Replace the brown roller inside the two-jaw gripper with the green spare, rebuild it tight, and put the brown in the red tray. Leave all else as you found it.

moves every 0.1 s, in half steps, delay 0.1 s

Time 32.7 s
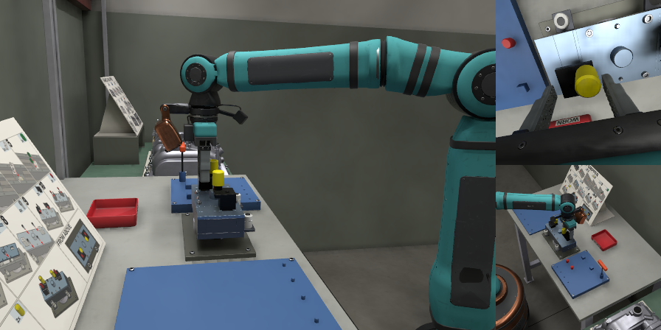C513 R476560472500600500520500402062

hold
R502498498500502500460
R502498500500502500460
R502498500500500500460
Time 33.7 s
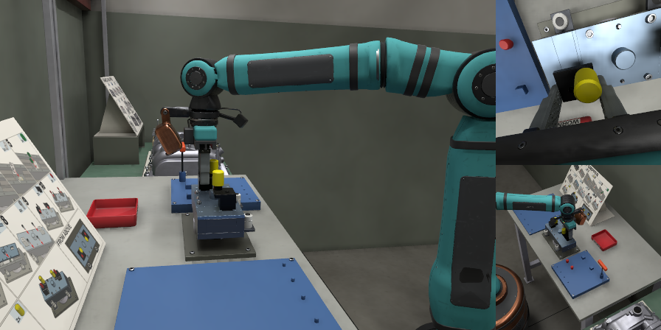C513 R477560472500600500520500402045

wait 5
R502480498
R502462498
R502446502
R502444511
R498458528
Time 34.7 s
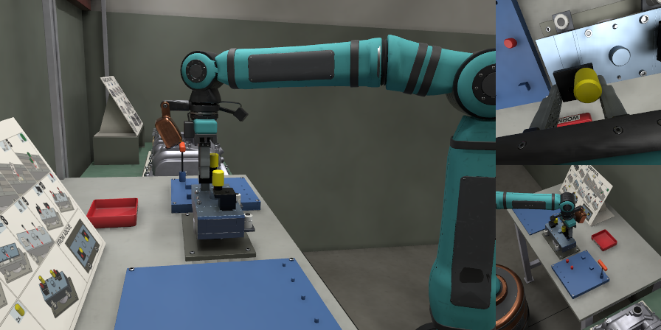C513 R477554472500600500520500402045

R494478550
R489504577
R486526597
R487540607
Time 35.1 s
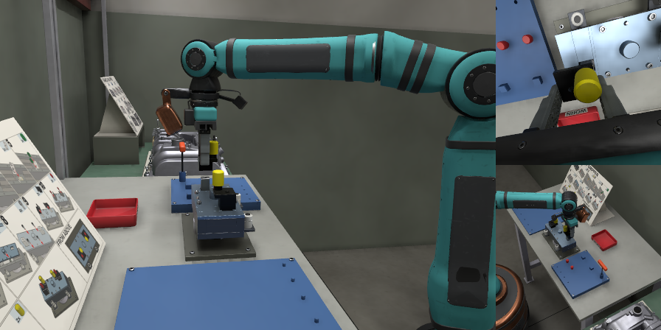C513 R475552484500600500520500402045

R486548609
R486550609
R487552607
R487552607
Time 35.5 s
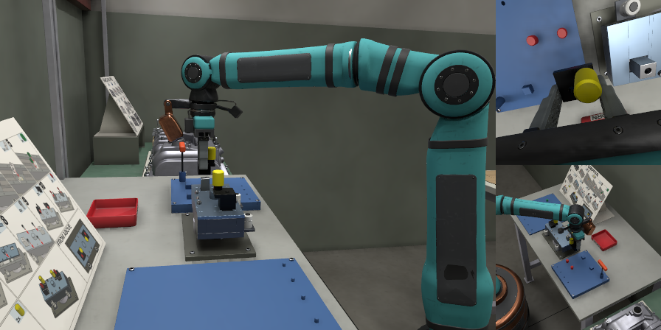C513 R472560501500600499520499402045

R487550604
R489542585
R491530564
R495516534
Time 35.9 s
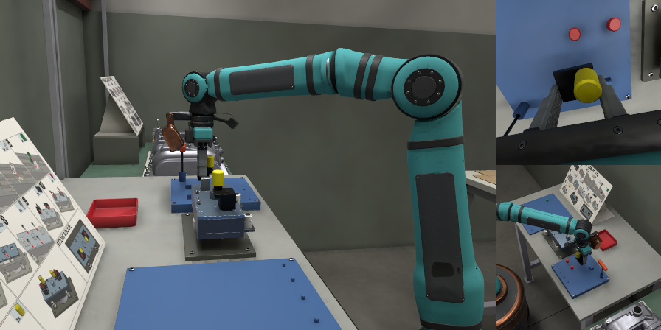C513 R470569519500600499520499402045

R499504514
hold
hold
hold
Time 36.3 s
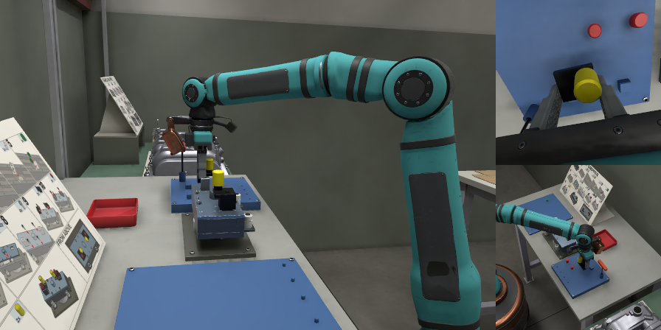C513 R469571522500600500520500402045

R500512498
R500528498
R502534498
R502528498
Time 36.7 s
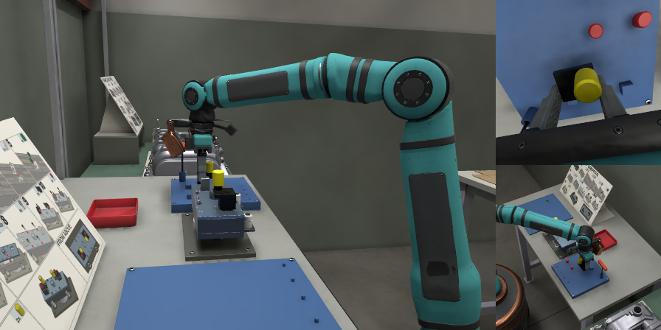C513 R469575522500600500520500402045

hold
R503504496
hold
hold
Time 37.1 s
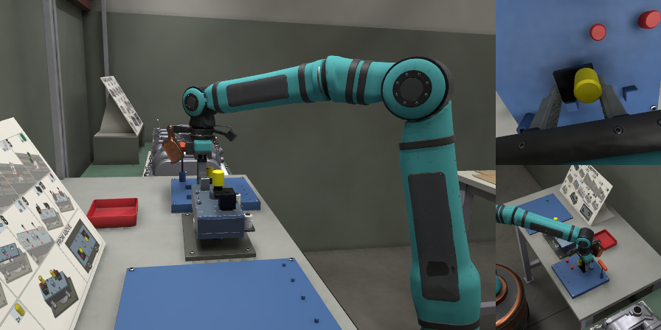C513 R469577522500600500520500402045

hold
R500498498500500500517
hold
hold
hold
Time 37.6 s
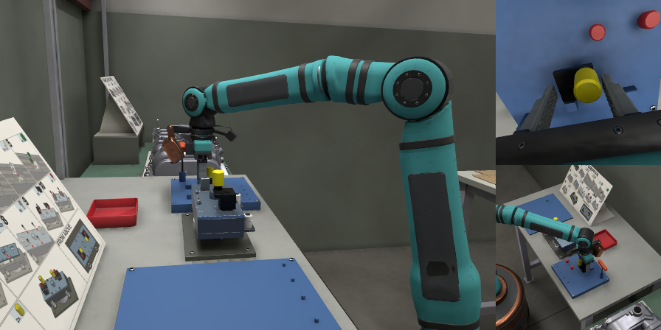C513 R469577522500600500520500402062

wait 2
R502470498
R502442498
R503412496
R504404491
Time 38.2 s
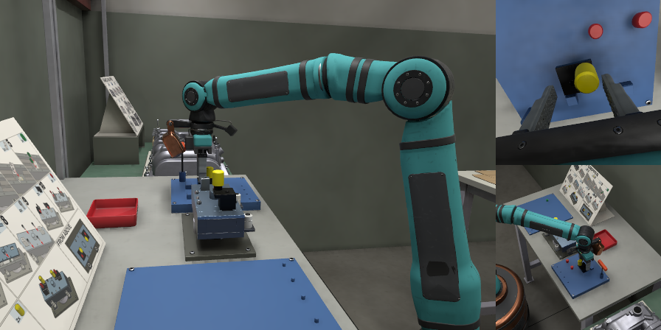C513 R469569522500600500520500402062

R511410465
R521422437
R529440404
R535452385
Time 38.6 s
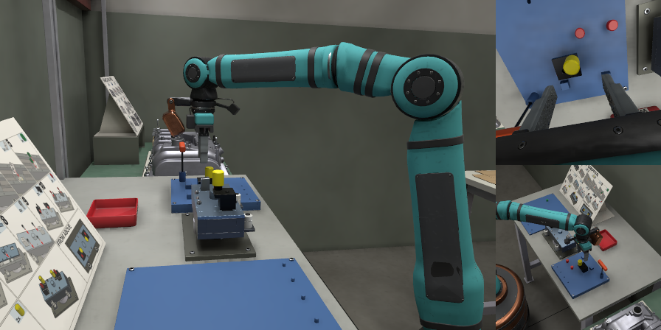C513 R473554510500600500520500402062

R538464373
R541468369
R541470369
R541470369
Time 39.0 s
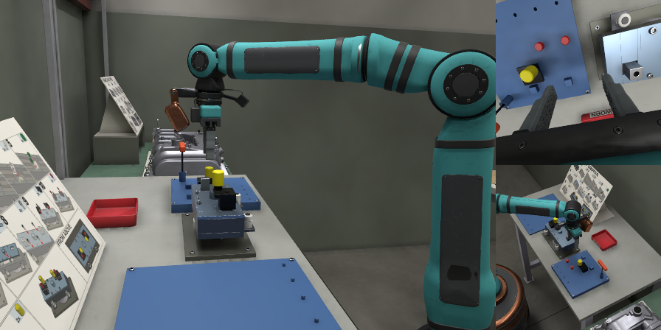C513 R479550490500600501520501402062

R539472369
R539470369
R538470371
R540472371
